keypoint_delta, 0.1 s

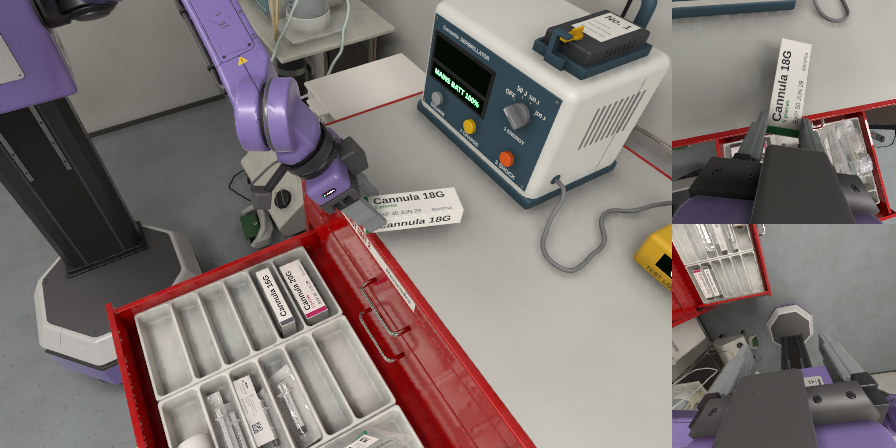R -518 250 438, 0 100 0, -89 0 -46, 94. L 40 484 440, 57 82 8, 13 1 -99, 45. Camera 1436, -1 76 65, 100 2 0

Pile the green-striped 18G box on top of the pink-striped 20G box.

R500500501500500499500500499 L446484519486500473514501464
